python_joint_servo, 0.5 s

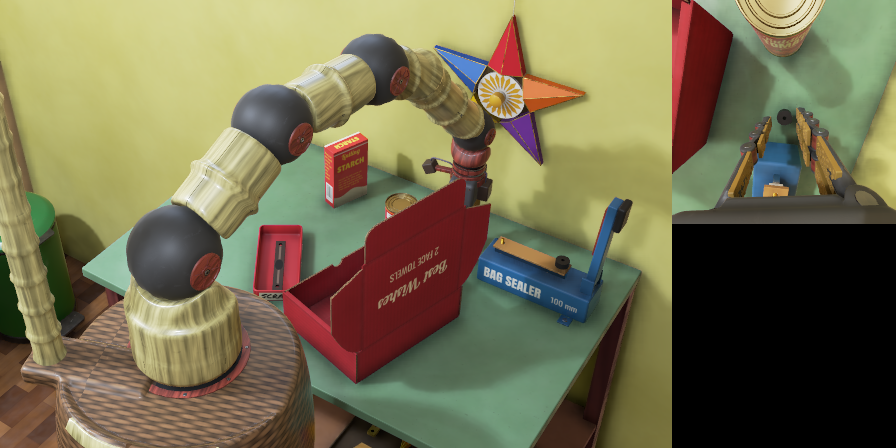R joints 26 63 21 54 0 43 74, 697 -326 49, 0 1 -100, 98 -17 -1, 40. Torso joints 456. Base. Camera -898 -463 1425, 74 19 -64, 24 -97 -1
arm.servo_j([0.457, 1.097, 0.359, 0.938, 0.007, 0.749, 1.283])
arm.gripper.move(0.040)
torso.move(0.456)
base.move(0.000, 0.000, 0.000)

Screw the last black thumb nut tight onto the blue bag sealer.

arm.servo_j([0.456, 1.141, 0.356, 0.907, 0.006, 0.738, 1.155])
